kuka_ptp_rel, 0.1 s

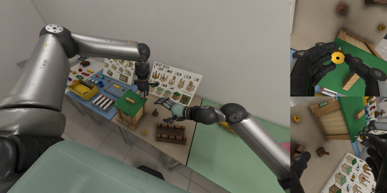R joints 43 38 -48 125 -61 -21 87, 462 39 243, 25 75 -62, 40 50 77, 109, tips 0 -64 145, 23 62 147, 0 62 147, -23 62 147. L joints 108 34 -113 101 -73 9 164, 555 190 227, 7 1 -100, -99 -16 -7, 20, tips 0 19 144, 23 -13 145, 0 -19 147, -23 -12 145. Torso joints 804. Base. Head 20 48. Camera 129 26 728, 62 22 -75, 34 -94 0

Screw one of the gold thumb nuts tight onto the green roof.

R: PTP_REL {A1 0.48, A2 -2.52, A3 -2.68, A4 -1.78, A5 1.41, A6 -1.25, A7 -3.88}
R: GRIP(109.4)
L: GRIP(5.3)
